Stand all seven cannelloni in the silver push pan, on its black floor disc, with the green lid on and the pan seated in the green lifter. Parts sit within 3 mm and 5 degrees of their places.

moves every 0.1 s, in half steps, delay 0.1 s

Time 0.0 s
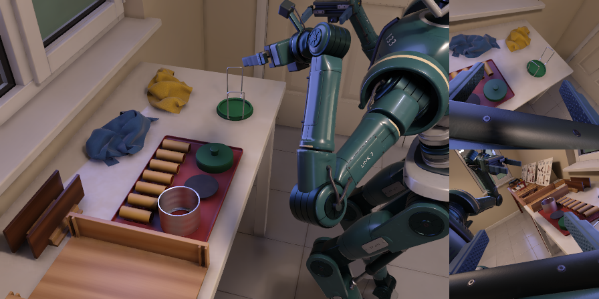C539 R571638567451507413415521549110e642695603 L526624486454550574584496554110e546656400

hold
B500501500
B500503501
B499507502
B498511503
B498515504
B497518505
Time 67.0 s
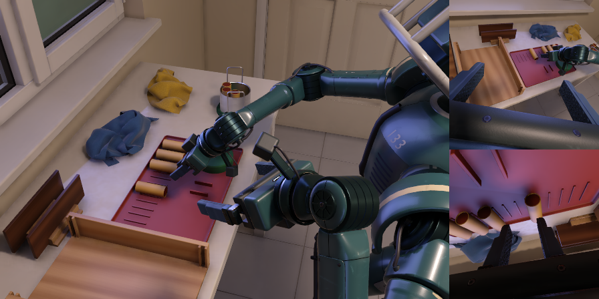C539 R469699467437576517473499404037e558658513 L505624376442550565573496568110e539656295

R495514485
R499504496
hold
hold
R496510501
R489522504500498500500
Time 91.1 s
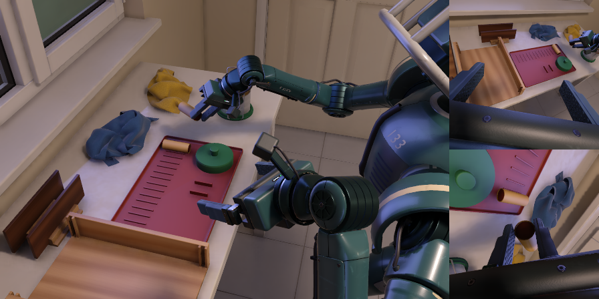C539 R483679512433573515426439471029e583678522 L505624376442550565573496568110e539657296

R536434534440564522500e510516492
R537440536440562522500e508518489
R543456539438562522500e513524486
R548470545436562522500e523528488
R551482547436560522500e539522498
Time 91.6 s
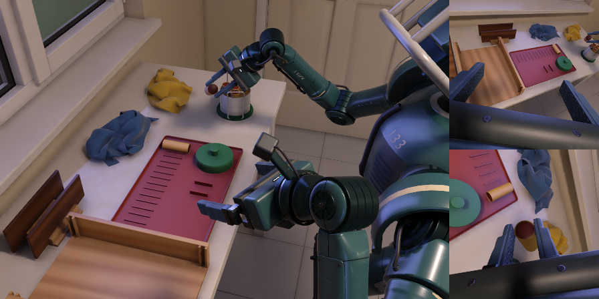C539 R495666522428568514446432549029e587683519 L505624376442550565573496568110e539657295

R551490549434558521500e540524496
R553492550432558521500e528532481
R553494550432556521500e520532473
R553494548435554519500e527522487
R548494545437550518500e522516490
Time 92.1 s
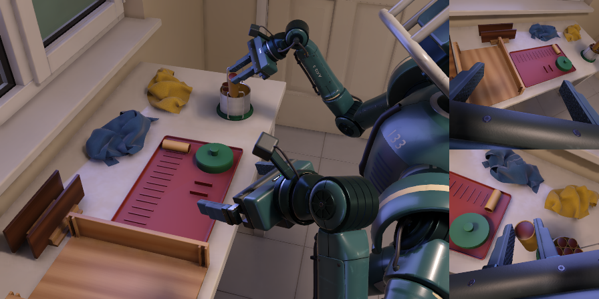C539 R508664535422562512494474596029e595690516 L505624376442550565573496568110e539657295

R537496536452538513500e509512487
R524498523468524508500
R512500511485512503500
hold
hold
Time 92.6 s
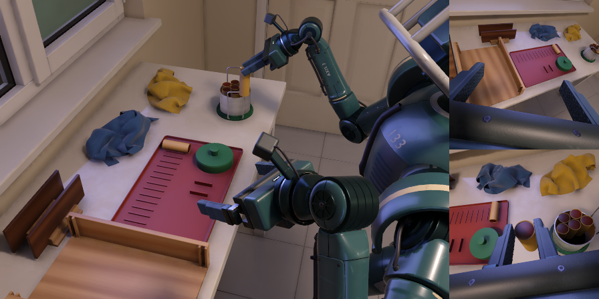C539 R514663541420559511514500599029e596692513 L505624376442550565573496568110e539657296

hold
R499498514
R499500533
R502500558
R504502580500500502500e501480525
R503502595e498476528
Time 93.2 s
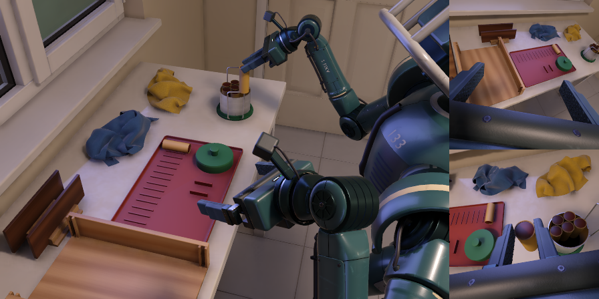C539 R514663550420560511514500599029e597689517 L505624376442550565573496568110e539657296

R503504597e498470530
R505508587e501472527
R505516575e502480519
R502530549e505496505
R501540525e507510493
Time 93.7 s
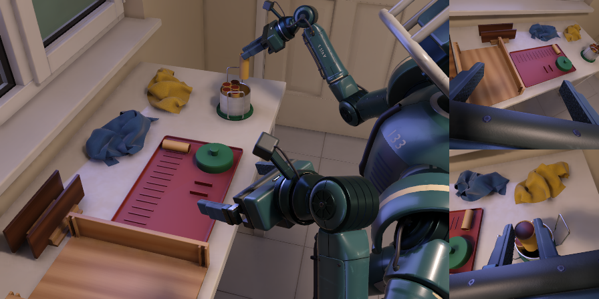C539 R515666572420559511514501599029e596684523 L505624376442550565573496568110e539657295

R501542506
R500536500
R500528500
R498520500
R498514500
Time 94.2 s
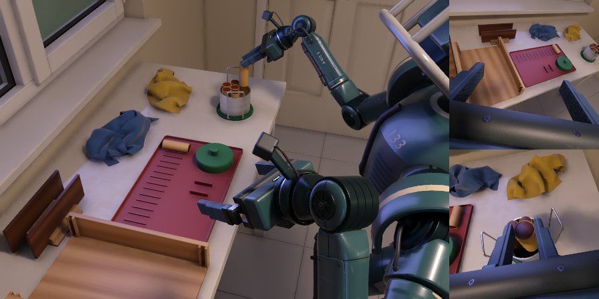C539 R515675574420559511514500599029e598687521 L505624376442550565573496568110e539656295

R498514500
R498516500
R498518500
R500530502
R500542502
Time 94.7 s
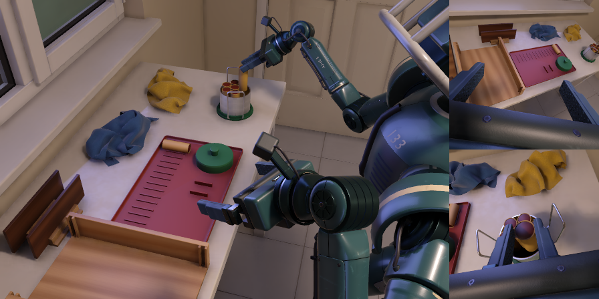C539 R514680574420559511514500599029e599689519 L505624376442550565573496568110e539656295

R502552502e504520480
R502552502e504518478
R500546502e506514483
R500536502
R500526500
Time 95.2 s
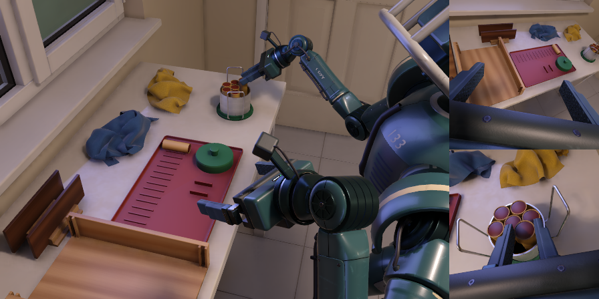C539 R514691574420559511514500599029e601692515 L505624376442550565573496568110e539657296

R502516500
R502508500
R500504500
hold
hold
R500500500500500500500
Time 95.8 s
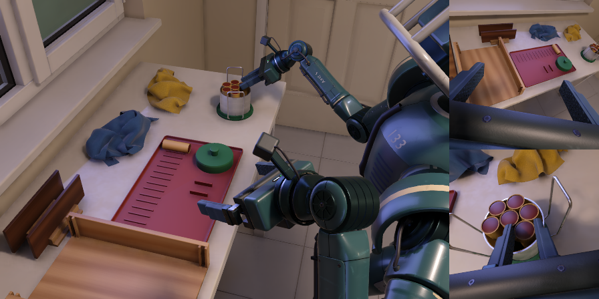C539 R514695574420558511514500599029e601693515 L505624376442550565573496568110e539657295

hold
hold
hold
R500500500500500500510
R500500500500500500508
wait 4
R500498500
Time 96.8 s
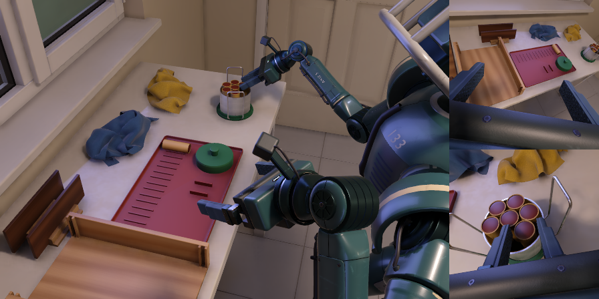C539 R514695574420558511514500599037e601693514 L505624376442550565573496568110e539657295

R500490500
R502472500
R504448499
R504434493509494498500
R498438481522484492500e498482520
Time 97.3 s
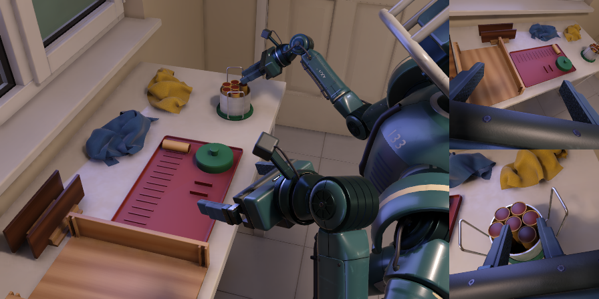C539 R515685574420559512513498599037e602690518 L505624376442550565573496568110e539657295

R488454467537472489500
R477476454554458485500
R469494445567448481500
R465502440572444480500e513486515
R465502440570442478500e507484516
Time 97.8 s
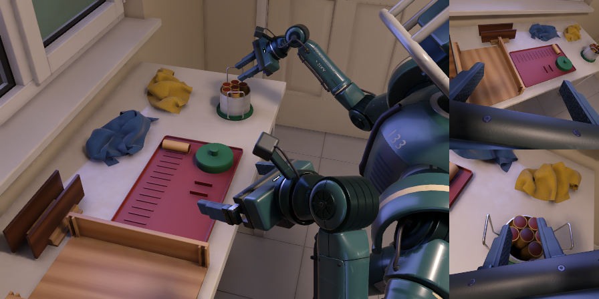C539 R510679563423563513479456587037e604687521 L505624376442550565573496568110e539657295

R465502440568440477500e502478521
R465502440568438477500e499474522
R465506440566436477500e494474521
R465512440564436478500e488474518
R465520440564436478500e485478515
